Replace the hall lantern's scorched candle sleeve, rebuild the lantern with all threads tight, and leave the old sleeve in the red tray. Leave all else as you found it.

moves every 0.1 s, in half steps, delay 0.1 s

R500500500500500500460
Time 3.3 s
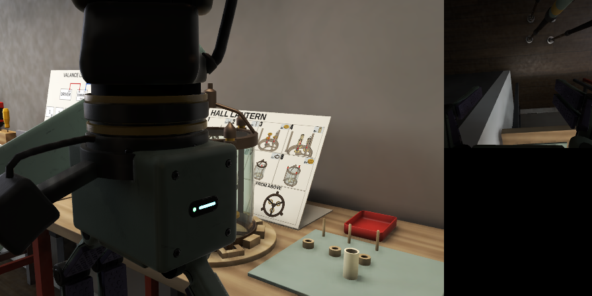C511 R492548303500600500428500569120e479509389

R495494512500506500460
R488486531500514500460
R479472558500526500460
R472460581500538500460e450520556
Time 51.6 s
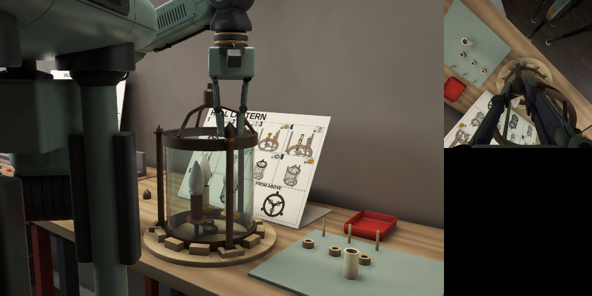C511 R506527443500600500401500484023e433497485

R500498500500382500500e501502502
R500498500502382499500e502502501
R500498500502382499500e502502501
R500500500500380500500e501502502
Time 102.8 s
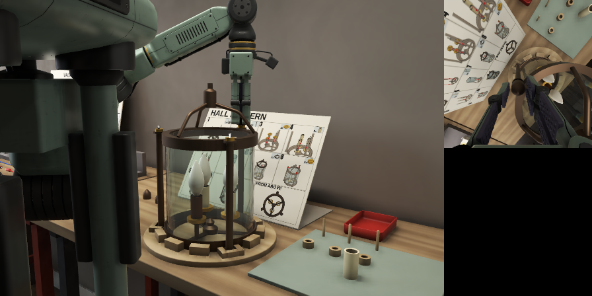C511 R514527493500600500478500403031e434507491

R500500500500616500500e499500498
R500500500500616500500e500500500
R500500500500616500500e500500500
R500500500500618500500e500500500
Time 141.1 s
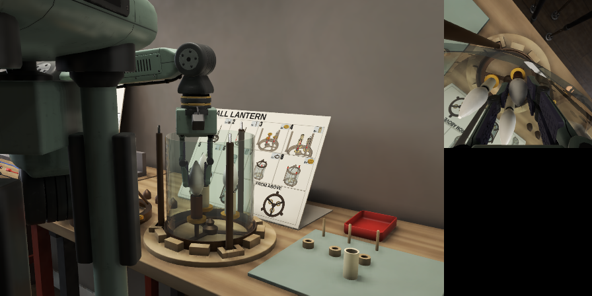C511 R489556461500600500402500478033e403509485

R500500500499382498500e498500499
R500500500501384498500e499504502
R500500500500386500500e500500500
R500500500500382500500e497496497
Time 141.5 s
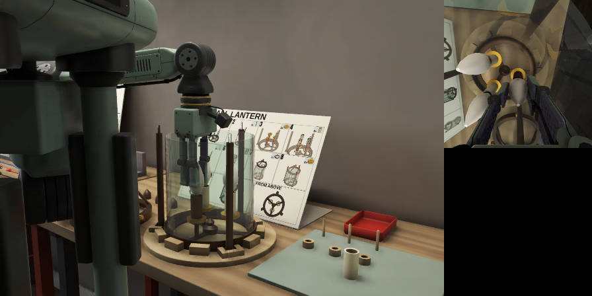C511 R489556461500600500451500413033e403510486

R500500500502380499500e497496497
R500500500500382500500e501504502
R500500500500382500500e501504502
R500500500502384499500e499494496
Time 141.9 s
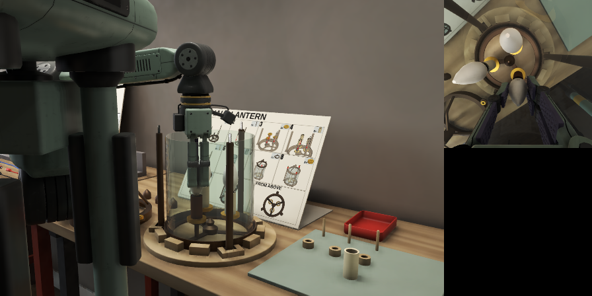C511 R488556461500600500533500406033e402510485

R500500500500382500500e499496498
R500500500500382500500e500498500
R500500500500382500500e502502501
R500500500500384500500e503506503
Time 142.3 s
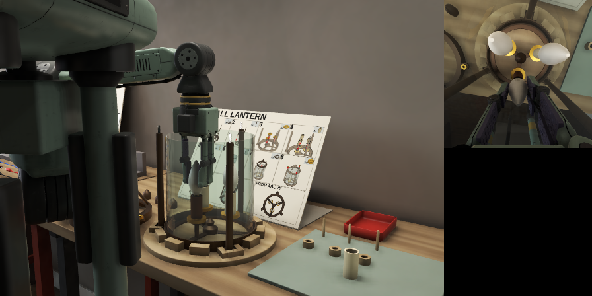C511 R488556461500600500592500462033e402509485

R500500500500380500500e503504503
R500500500500390500500e498490494
R500500500500430500500
R500500500500472500500
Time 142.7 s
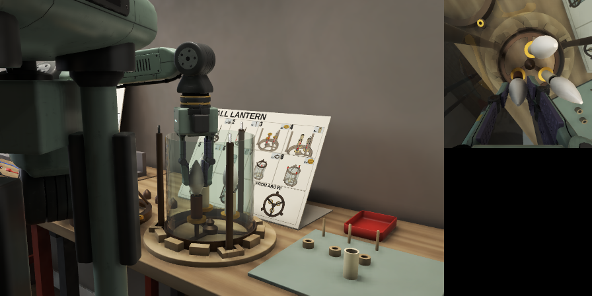C511 R488556461500600500591500541033e402509485

hold
hold
R500500500500500500510
R500500500500500500507
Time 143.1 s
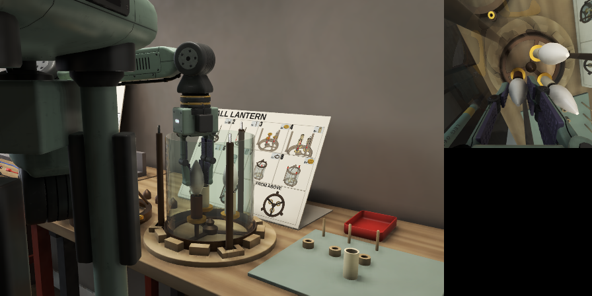C511 R488556461500600500585500552033e402507484

hold
hold
R500500500500508500500
R500500500500548500500e513534523
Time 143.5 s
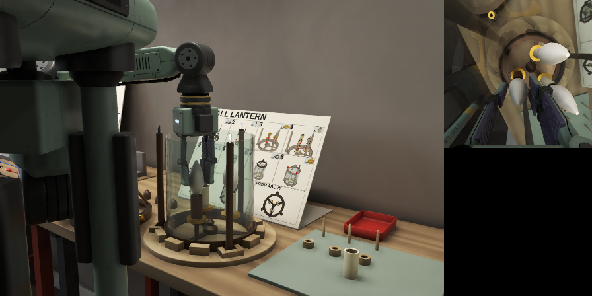C511 R488556461500600500585500552040e402507484

R502500501500590500500
R502502501500612500500
R501500502500616500500e519542524
R500500500501616502500e506510507
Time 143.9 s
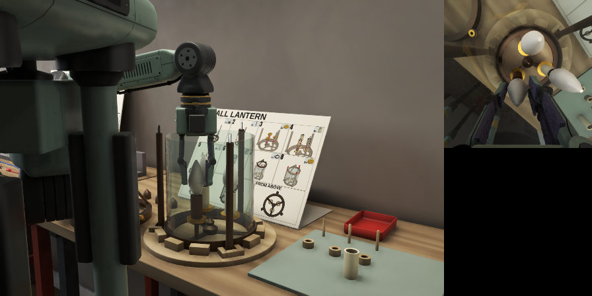C511 R489556461500600500600500502040e405517490

R500500500502616499500e502500499
R500500500500618500500e503506503
R500500500500618500500e500500500
R500500500500618500500e499496498
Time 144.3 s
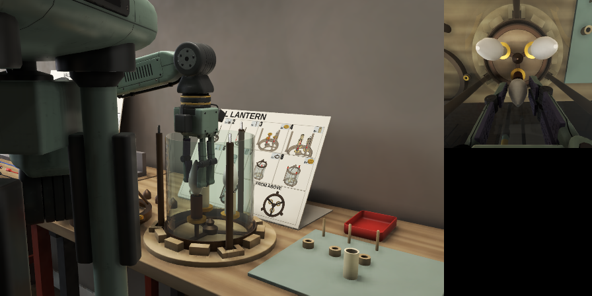C511 R489556461500600500569500427040e407519491

R499500498500618500500e497494497
R500500500500618500500e499498498
R500500500500618500500e501504502
R500500500500616500500e500500500
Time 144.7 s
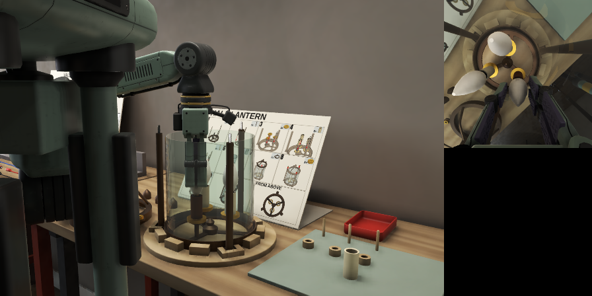C511 R489556461500600500491500400040e406518491

R500500500500616500500e500498500
R500500500500618500500e499496498
R500500500500616500500e500500500
R500500500500616500500e505506503
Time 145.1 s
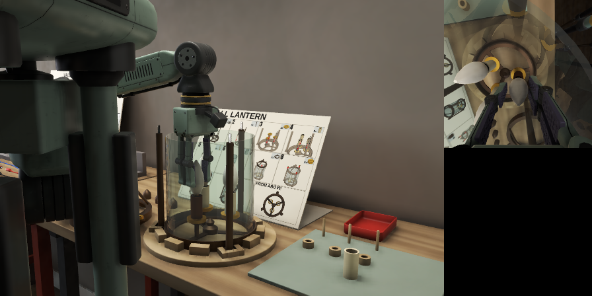C511 R489556461500600500420500440040e406518491

R500500500500618500500e500500500
R500500500500616500500e498496499
R500500500500616500500e497494497
R500500500500618500500e500500500
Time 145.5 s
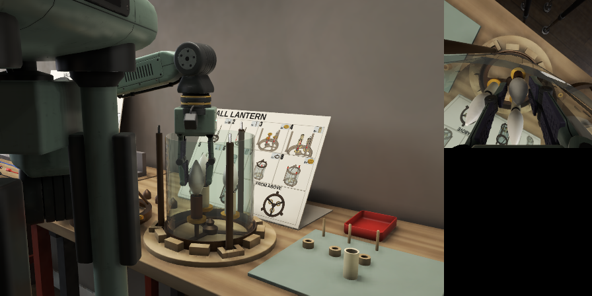C511 R489556461500600500402500519040e406519491

R500500500500618500500e503506503
R500500500500616500500e504508505
R499500498500610500500e499498498
R499500498502570499500e496492495
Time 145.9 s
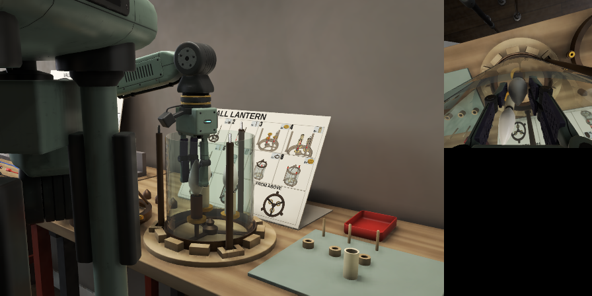C511 R489556461500600500448500586040e407520491

R500500500502526499500
hold
hold
R500500500500500500489
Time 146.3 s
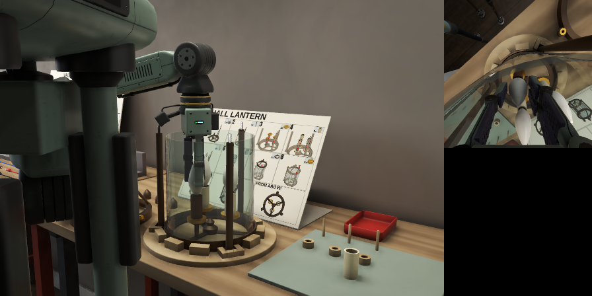C511 R489556461500600501477500597040e406519491

hold
hold
hold
hold
